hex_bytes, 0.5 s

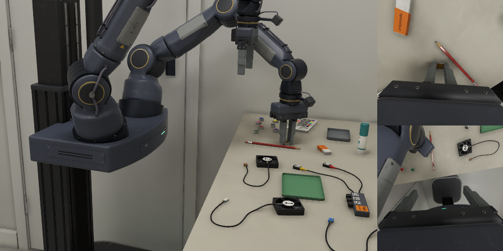R 175 225 1367, 0 100 0, -31 0 -95, 110. L 322 457 1386, -1 100 0, -92 -1 -38, 18. Camera 475, 1 29 96, 100 -2 0

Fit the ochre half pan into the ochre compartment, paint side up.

8008008008008008000007177066DE8087F7745E20
